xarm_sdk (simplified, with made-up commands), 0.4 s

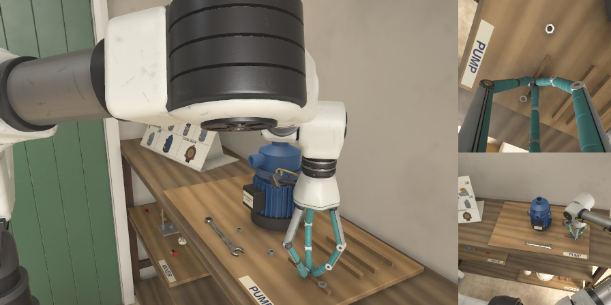R 568 -269 26, 0 0 -100, 100 4 0, 8, tips 0 -12 199, 7 5 199, -8 6 198. Camera 176 -742 460, 40 86 -31, 91 -42 1
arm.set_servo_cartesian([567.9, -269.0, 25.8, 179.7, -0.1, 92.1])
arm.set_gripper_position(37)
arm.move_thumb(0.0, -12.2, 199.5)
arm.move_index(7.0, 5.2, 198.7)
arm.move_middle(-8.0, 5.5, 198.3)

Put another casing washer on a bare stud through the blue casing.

arm.set_servo_cartesian([572.3, -250.5, 78.7, 179.9, -0.1, 99.7])
arm.set_gripper_position(16)
arm.move_thumb(0.0, -9.0, 198.6)
arm.move_index(5.4, 3.0, 197.9)
arm.move_middle(-6.6, 3.8, 197.6)
